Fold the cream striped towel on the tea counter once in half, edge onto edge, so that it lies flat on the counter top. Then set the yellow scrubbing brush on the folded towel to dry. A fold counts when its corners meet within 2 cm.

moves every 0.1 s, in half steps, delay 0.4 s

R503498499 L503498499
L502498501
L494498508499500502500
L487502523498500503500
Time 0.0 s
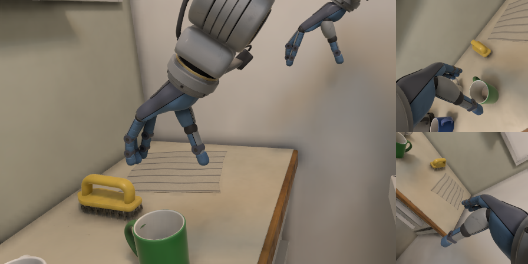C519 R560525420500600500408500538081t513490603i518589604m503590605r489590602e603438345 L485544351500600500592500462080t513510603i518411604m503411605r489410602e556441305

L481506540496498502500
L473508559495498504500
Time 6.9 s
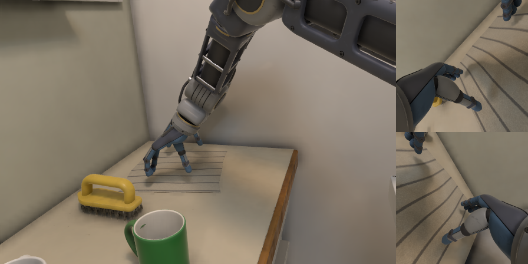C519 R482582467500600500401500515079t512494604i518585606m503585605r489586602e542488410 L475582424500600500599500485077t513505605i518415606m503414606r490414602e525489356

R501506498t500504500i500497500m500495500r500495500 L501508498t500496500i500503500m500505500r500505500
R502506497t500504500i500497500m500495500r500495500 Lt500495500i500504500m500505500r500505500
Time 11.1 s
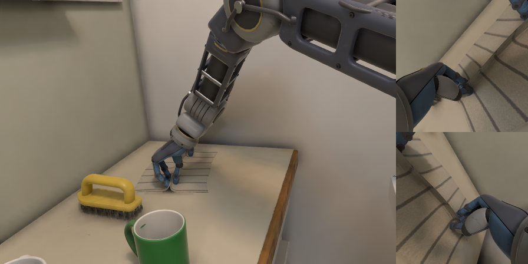C519 R481590467500600500401500515008t512520604i518539604m504542605r490538602e541493412 L474590425500600500599500485001t512473605i518460605m504460605r489461602e524494358

Ri497480488m501490494
Rt505535481i497479488m500489494
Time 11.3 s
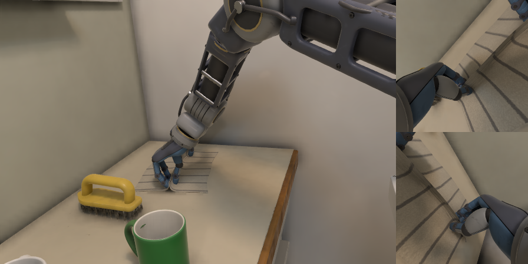C519 R481590467500600500401500515008t512520604i518541605m503540605r490538602e541493412 L474590425500600500599500485000t512472605i517459605m504460605r489461602e525494358

Rt505535481i497479487m501488494
hold
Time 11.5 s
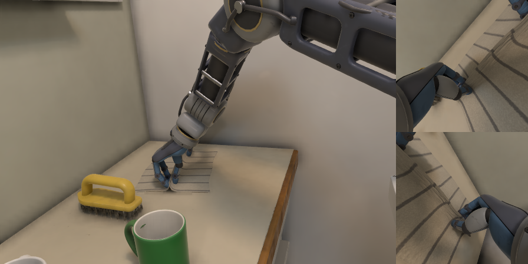C519 R481590467500600500401500515001t513526604i518539605m504539604r490538602e541493412 L474590425500600500599500485000t512471605i517459605m504459605r489461602e525494358

Rt505536481m501487493
hold
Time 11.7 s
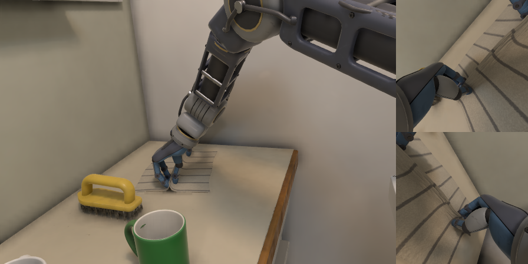C519 R481590467500600500401500515000t513528604i518539605m503540605r490538602e541493412 L474590425500600500599500485000t512471604i518459605m504459605r489461603e525494358

R502490497 L502492497
R502472497 L502474497
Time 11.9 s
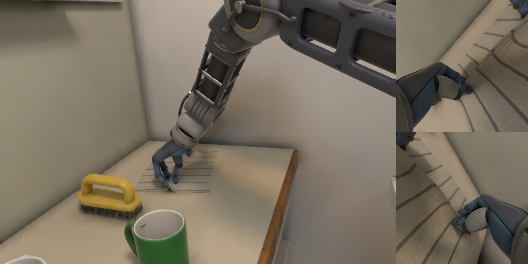C519 R481590467500600500401500515000t513528604i518539605m504540605r490538602e541493412 L474590425500600500599500485000t512471604i518459605m504459606r489460603e525494358

R498456499 L498458496
R494450501 L494450498
R487448501501502506500e499480487 L487448498501500506500e496480485
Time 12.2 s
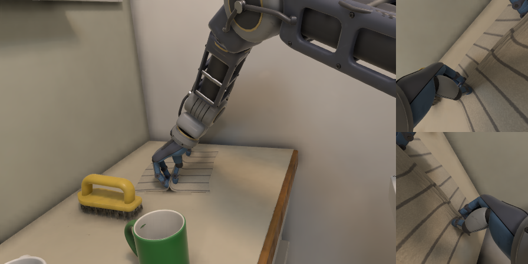C519 R481590467500600500401500515000t513528604i518540605m504540605r490538602e541493412 L474590425500600500599500485000t512471604i518459605m504459606r489460603e525494358

R479444503501500513500e506480492 L477444502501500513500
R472440506502500518500e509482497 L472444503503500517500
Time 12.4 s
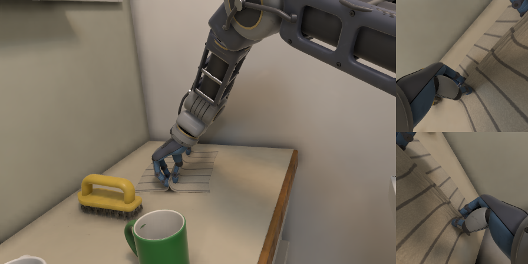C519 R481588467500600500401500515000t513528604i518540605m504540606r490538602e541491412 L474588424500600500599500485000t512471605i518459605m504459606r489460603e525492358

R467440507502500518500e510486499 L467440502503500517500
R468446505503502517500 L465446503503502517500
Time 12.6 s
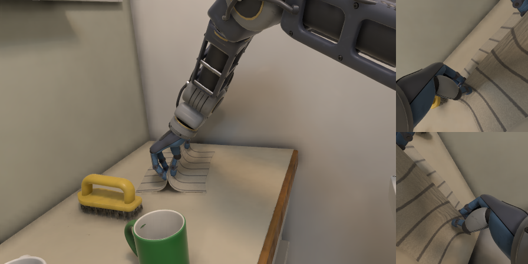C519 R480583467500600500401500515000t513528604i518540605m504540606r490538602e541489410 L474583424500600500599500485000t512471605i518459605m504459606r489460603e525490356

R472452506503506517500 L459452504503506517500
R479462506503512517500 L461464505503512517500
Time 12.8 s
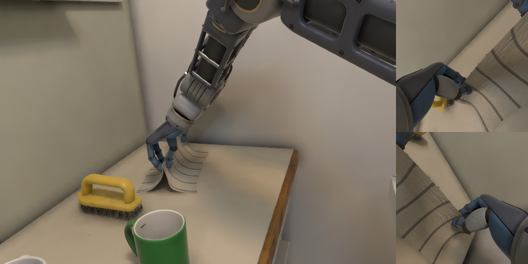C519 R478577467496600501401496515000t513528604i518540605m504540606r490538602e542486409 L471577425495600500599505485000t512471605i518459605m504459606r489460603e525487355

R485470504504516515500 L461472505503514514500
R488478504504514512500 L466480504502514511500
